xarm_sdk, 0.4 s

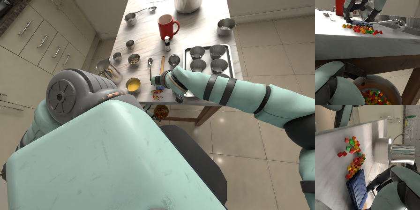R 285 325 811, 44 43 -79, -69 72 0, 20, tips 12 17 105, 13 61 105, 5 37 53. L 190 239 709, 53 -60 -59, -74 -67 2, 76, tips 12 8 104, 17 -82 105, 3 -80 106. Head 52 60. Camera 150 54 1242, 9 39 -92, 76 -62 -19
right.set_servo_cartesian([285.1, 325.3, 811.1, 179.9, 38.1, -136.2])
right.set_gripper_position(207)
right.move_thumb(12.0, 17.1, 104.5)
right.move_index(12.9, 61.4, 105.0)
right.move_middle(5.5, 37.1, 53.3)
left.set_servo_cartesian([189.5, 238.7, 709.3, 178.3, -53.5, -46.3])
left.set_gripper_position(801)
left.move_thumb(12.1, 7.6, 104.1)
left.move_index(17.3, -82.4, 104.7)
left.move_middle(3.2, -79.6, 105.9)
head.move(51.6, 60.3)

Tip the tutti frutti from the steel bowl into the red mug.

right.set_servo_cartesian([281.1, 317.0, 810.5, 179.8, 38.0, -138.1])
right.set_gripper_position(47)
right.move_thumb(13.9, 29.3, 101.4)
right.move_index(14.8, 48.4, 102.0)
right.move_middle(5.5, 38.1, 53.3)
left.set_servo_cartesian([189.5, 238.7, 709.4, 178.3, -53.5, -46.3])
left.set_gripper_position(641)
left.move_thumb(12.6, -12.7, 107.2)
left.move_index(16.8, -66.9, 105.9)
left.move_middle(3.6, -73.2, 105.6)
head.move(51.5, 60.2)
